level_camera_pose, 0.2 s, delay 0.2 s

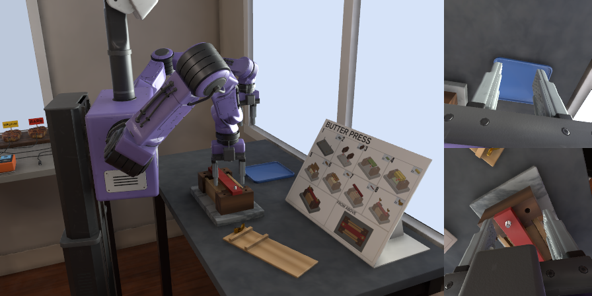R 5 521 1184, 0 100 0, -100 0 -6, 68. L 83 470 1636, 0 100 0, 93 0 36, 44. Base. Camera 651, -1 33 94, 100 3 0
R501630546500600500400500494068 L521618659500600500593500536044 B500500500

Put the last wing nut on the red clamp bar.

R506634527500600500420500440068 L521617659500600500593500536044
